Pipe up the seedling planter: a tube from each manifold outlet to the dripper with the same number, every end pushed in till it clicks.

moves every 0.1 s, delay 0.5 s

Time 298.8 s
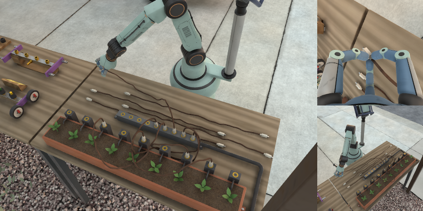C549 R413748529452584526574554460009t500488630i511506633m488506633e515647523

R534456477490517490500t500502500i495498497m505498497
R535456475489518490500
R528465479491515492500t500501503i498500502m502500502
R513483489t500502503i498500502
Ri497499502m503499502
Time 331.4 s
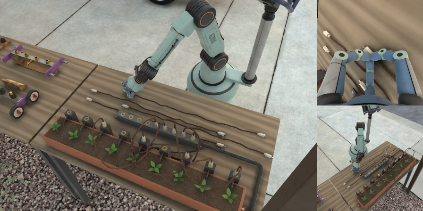C549 R449760497448582523575557467000t500493632i508505632m492504632e541650505

R499495499t500488501i508505501m492505501
R501489499i508505501m492505501
R506485498
R511484496
R512487495
R511492496
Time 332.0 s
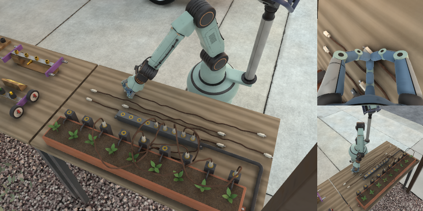C549 R449760497448582524575557467003t500491632i509505631m491505632e541650505

R506496498
hold
hold
hold
R497505501
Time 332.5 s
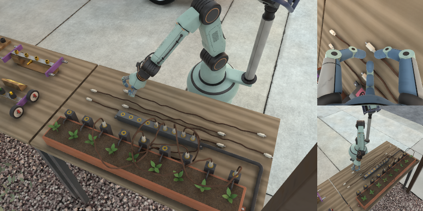C549 R453753495448582523575557467022t500481633i516510632m483510633e547647508

R494510503500501500500
R491514504500502500500
R489516505500502500500
R490515505500502500500
R493513504
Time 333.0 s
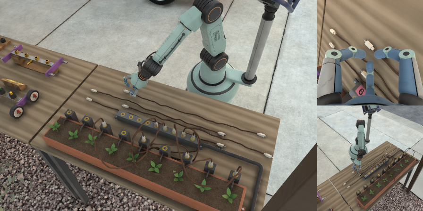C549 R454752495448582523575557467022t500481633i516510633m483510633e549646508

R497510502
R499507501
R500504500
hold
Rm500502501
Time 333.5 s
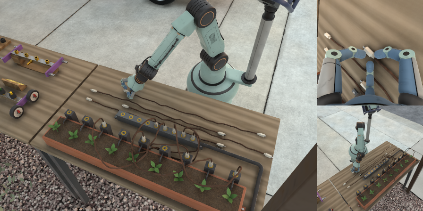C549 R450760497449582525574557464022t500481633i516510633m483510633e542649505

hold
Rt500506500i496499501m504500501
R499504501
Rm504499501
R500505501t500499500i495498500m505498500
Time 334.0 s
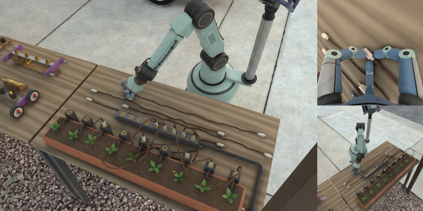C549 R449762497449582525574557464021t500481633i517508632m484508632e540650504

Rt500499500i495498500m505498500
Ri495498500m501501500
R499504501t500502499i498500498m503501498
R499500501t500505497i495499496m506500496
R499496500t500504498
R499491500t500503499m506498497
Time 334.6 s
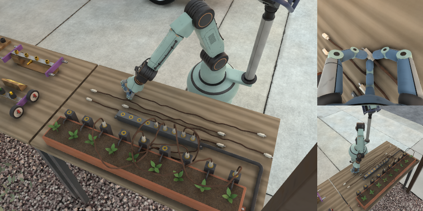C549 R449762497448582525574557464014t500484633i513507633m487506633e539650504

R500487500i495498497m506497497
R500485500t500502500i494497496m506496496
R500485500t500504498i493497495m507496495
R500491500i492496495m508496495
Rt500505498i491496494m509496494
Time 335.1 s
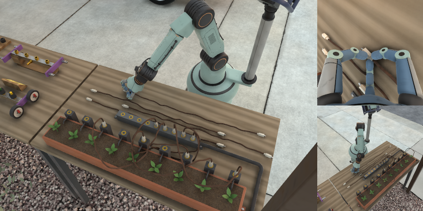C549 R449762497449582525574557464011t500486631i511505632m488506632e540650505

hold
Rm509495494
R500498500
R500491500500503498500
R499482500499506496500
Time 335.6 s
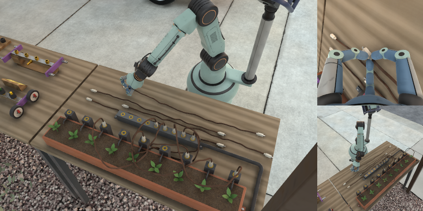C549 R449755497449582525574557464010t500486631i511505632m489506633e544648506

R499472499498511493500
R500464496496515490500
R502460490495517487500
R504459485494519486500
R506459479492520486500i491496494
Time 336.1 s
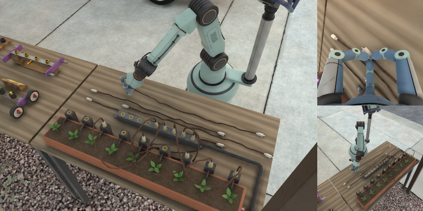C549 R449753497450583526574556463009t500488630i511506633m489506633e544648507

R507462474491519487500m509495494
R510469468491520487500
R512479463490520487500i492497495
R514489458489520488500t500501501
R515498457488519489500m508498495
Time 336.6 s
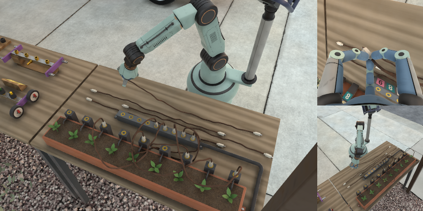C549 R450734494475592529569538438009t500488630i511506633m489506633e542649507

R515504456487519490500
R515508456486520491500
R516513456485520492500i491498495m509497495
R516517458485519493500t500501501
R513522462485518494500
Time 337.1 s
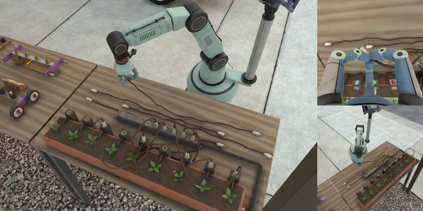C549 R457719474505599513546510412003t500491629i509503632m491503632e532654503

R510527469485517495500i491497494
R505529481489514497500t500502500
R502528489492510499500
R501522494495506500500m510497494
R501516497497503500500i490497494
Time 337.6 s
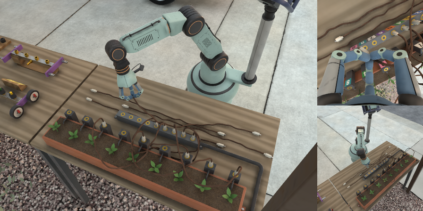C549 R465724449519597483513480403002t500492629i509503633m491503633e530656500

R500509498
hold
hold
hold
R500501501497500496500t500503499i489496493m511496493
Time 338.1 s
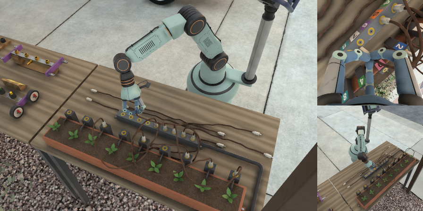C549 R467737438517591461491462408002t500492630i509503633m491503633e531656500

R500503501494500491500i489496492m511496492
R499505502493500490500
R500505501494500491500
R500505499496500494500
R499506497
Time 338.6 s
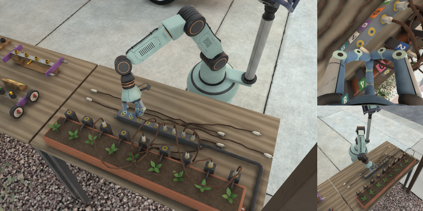C549 R467740438517590459490461409002t500492630i509503634m491503634e530656500

R499507496
R499506496501500501500
R500504500502500506500
R502502504504499512500
R505500507506499515500
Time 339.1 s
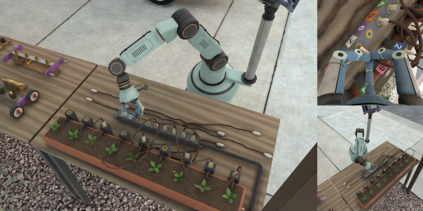C549 R467742438530582450484453413002t500493630i509503634m491503634e524660500

R505502507506499516500
R504502507506499516500i488495492
R504503507506499514500
R503503504504499509500
R501503502m512495492
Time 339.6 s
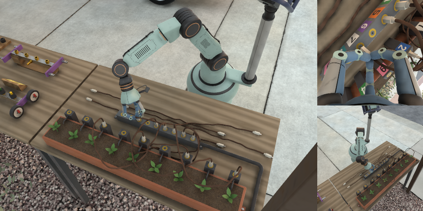C549 R467744438520587454490455411002t500493630i509504634m491504634e526658500

hold
hold
R499505501t500504498i486494491m513494491
R499507502t500507495i482492486m518492486
R499509502i482491485m518491485
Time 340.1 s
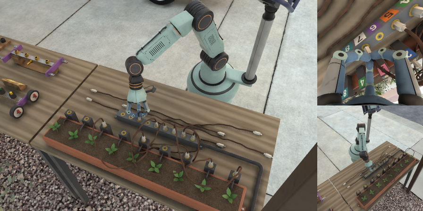C549 R469744440500593462501462407002t500493630i509503634m491504634e538652502

R499510502
R499512501
R499514501t500507495
R500513501
R500513501
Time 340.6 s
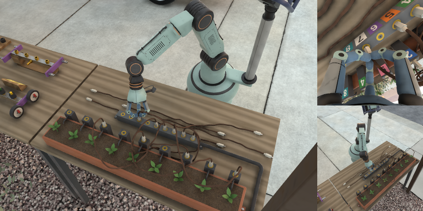C549 R469744440500593462501462407002t500494630i509504634m491504634e538652502

R500515500
R499517500
hold
hold
hold
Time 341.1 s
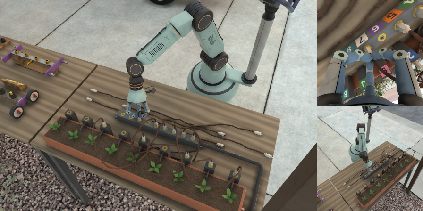C549 R468746441500592462501462408002t500494629i510504633m491504633e538652502

hold
R500506499
R499499499t500502500i485492489m514492490
R499496499t500494503i495498495m504498496
R500495500t500488504i504504498m495504499
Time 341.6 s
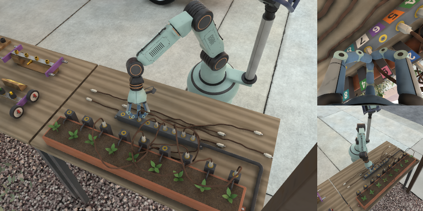C549 R468746441500592462501462408002t500495627i511505633m490505633e538652502

R500494502t500487504i506506499m493506500
R499494503t500491502i507507500m492507500
R499496505m495504500
R500497506i502501500m498501500
hold
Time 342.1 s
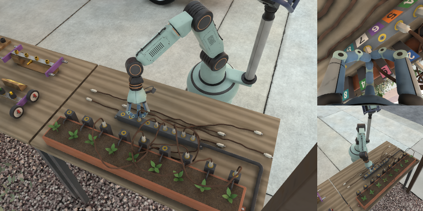C549 R468746441500593463501463407003t500492630i510503633m491503633e538652502

hold
hold
R500494506501502500500
R502487513502504500500
R513485515503507500500
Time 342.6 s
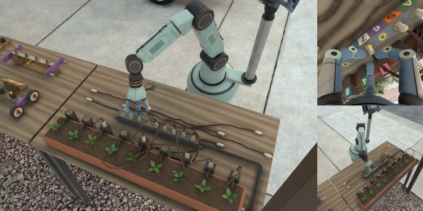C549 R468743443500593463501463407023t500481632i517510633m483510632e539651503

R526485513505511500500
R540486510508516499500
R549488508510520498500
R554490507511522497500
R555491506511522496500
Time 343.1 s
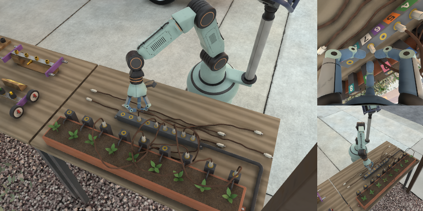C549 R470739447499594465497465407023t500481632i517510632m483510633e541650505

R556491506511522495500
R555492505510522494500
R555492505510522493500
R555492505510522492500
R556493502509523492500
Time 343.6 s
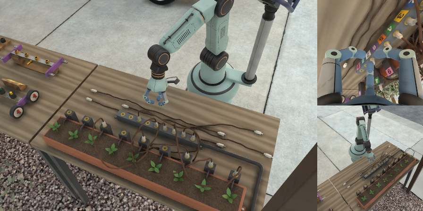C549 R494733451493598481463480409023t500481632i517509632m483510633e560643514

R556496499508523491500
R556498495507523490500
R556501492506523489500
R554504488505522489500
R554506484504522488500
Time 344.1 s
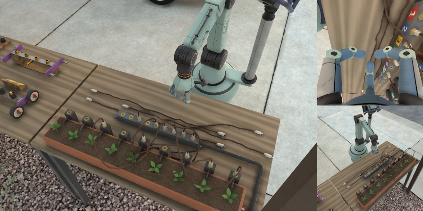C549 R525728454501600501427501431023t500481632i517509632m483510633e567641524

R552507481503522488500
R552508480502523488500
R553510479501523487500
R553511479500523487500
R551512479499523488500
